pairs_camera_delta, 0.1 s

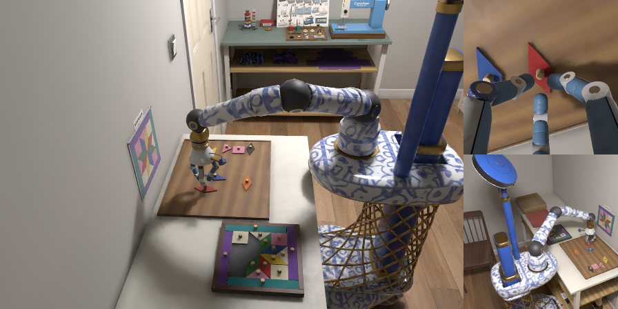R -101 91 1342, 4 81 59, -89 30 -34, 18, tips 0 -17 146, 15 9 147, -15 9 147. Base. Camera 1717, -5 -81 -59

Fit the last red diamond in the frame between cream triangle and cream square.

position x=+1 y=+3 z=+2 rotation rx=-0.2 ry=+0.1 rz=+0.1 grip=+1 thumb thumb_x=+0 thumb_y=+0 thumb_z=+0 index index_x=-1 index_y=+0 index_z=+0 middle middle_x=+0 middle_y=+0 middle_z=+0 | base forward=+0 left=+0 turn_left=+0.0
